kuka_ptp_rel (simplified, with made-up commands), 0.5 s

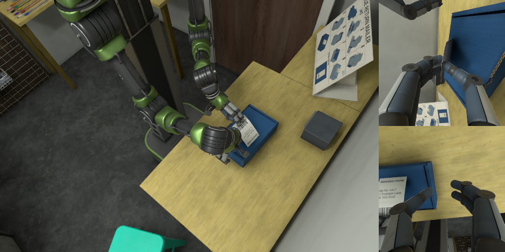R joints 2 16 102 43 -110 110, 545 -170 963, 0 0 -100, -6 -100 0, 34, tips 0 -26 146, 12 25 147, -12 25 147. L joints -46 -4 116 -16 -95 38, 491 -36 968, 90 -5 -44, -44 4 -90, 0, tips 0 8 145, 12 -6 146, -12 -5 146. Torso joints 668. Base. Camera 798 -505 1913, -42 30 -86, 75 64 -14

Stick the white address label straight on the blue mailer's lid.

R: PTP_REL {A1 -7.65, A2 0.14, A3 -0.50, A4 -2.05, A5 4.81, A6 5.01}
R: GRIP(33.4)
L: PTP_REL {A1 0.78, A2 0.43, A3 -1.29, A4 4.39, A5 -3.62, A6 0.07}
L: GRIP(0.6)
